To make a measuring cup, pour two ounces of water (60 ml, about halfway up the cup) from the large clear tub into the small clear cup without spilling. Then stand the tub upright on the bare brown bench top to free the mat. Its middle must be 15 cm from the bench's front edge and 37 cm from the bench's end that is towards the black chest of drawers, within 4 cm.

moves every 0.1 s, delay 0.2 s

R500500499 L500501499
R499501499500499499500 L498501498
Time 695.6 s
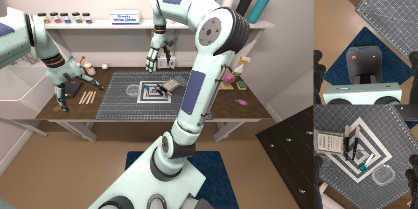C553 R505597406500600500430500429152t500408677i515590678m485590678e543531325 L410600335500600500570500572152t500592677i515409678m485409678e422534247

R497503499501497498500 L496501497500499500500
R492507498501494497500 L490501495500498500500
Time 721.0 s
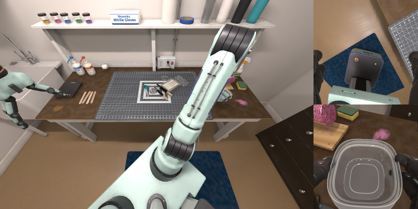C553 R637657396576560523528501404105t500433676i515563678m485558678e560543338 L372600317500600500545500590152t500592677i515409678m485409678e410534237

R502523499
R500518499
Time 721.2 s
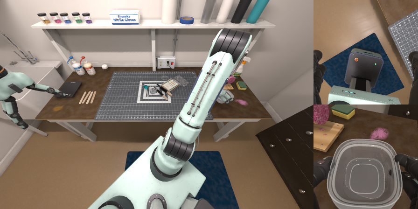C553 R640663396577560522527501404105t500433676i515563678m485558678e562547342 L372600317500600500545500590152t500592677i515409678m485409678e410534237

R499514499
R499510499
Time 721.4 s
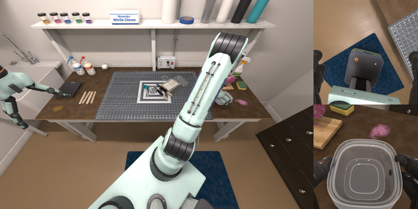C553 R641667396577560522527501404105t500433676i515563678m485558678e563549345 L372600317500600500545500590152t500592677i515409678m485409678e410534237

R499506499
R499503499
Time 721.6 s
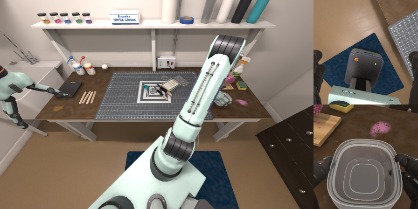C553 R640670396577560522527501404105t500433676i515563678m485558678e563551346 L372600317500600500544500590152t500592677i515409678m485409678e410534237

hold
hold
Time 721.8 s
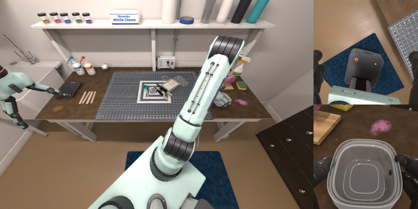C553 R641671396577560522527501404105t500433676i515563678m485558678e564551346 L372600317500600500545500590152t500592677i515409678m485409678e410534237

Rt500518500i500484500m500487499
Rt500506500i500495500m500495500
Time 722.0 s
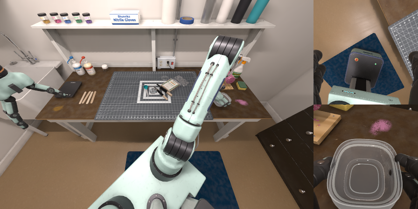C553 R641671396577560522527501404105t500433676i515563678m485558678e564551347 L372600317500600500544500590152t500592677i515409678m485409678e410534237

Rt500499500i500501500m500501500
hold
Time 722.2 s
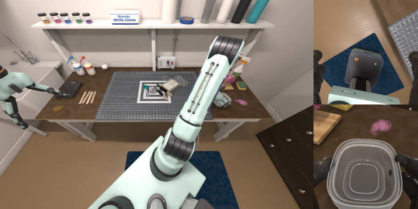C553 R641671396577560522527501404105t500433676i515563678m485558678e564551347 L372600317500600500545500590152t500592677i515409678m485409678e410534237

R500501499
R500501499t500501500i500500501m500500501
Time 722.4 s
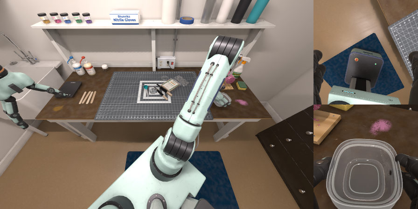C553 R641671396577560522527501404109t500430676i515565678m485559678e564551347 L372600317500600500545500590152t500592677i515409678m485409678e410534237

Rt500499500i500502500m500502500
Rt500496500i500505500m500508500
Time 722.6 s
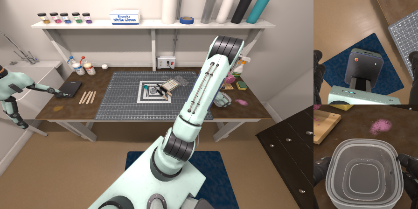C553 R641671396577560522527501404111t500429676i515566678m485560678e564551347 L372600317500600500545500590152t500592677i515409678m485409678e410534237

Rt500494500i500509500m500514499
Rt500492500i500511500m500514499
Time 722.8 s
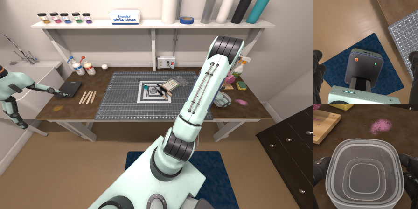C553 R640671396577560522527501404115t500428676i515568678m485563678e564551347 L372600317500600500544500590152t500592677i515409678m485409678e410534237

Rt500497501i500506500m500508500
Ri500501500m500502500
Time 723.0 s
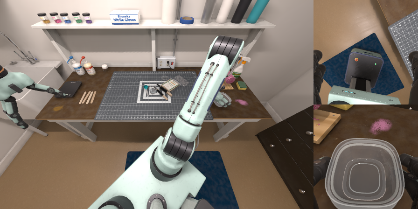C553 R640671396577560522527501404129t500423676i515575678m485573678e564551347 L372600317500600500544500590152t500592677i515409678m485409678e410534237

Ri500498500
Rt500501500
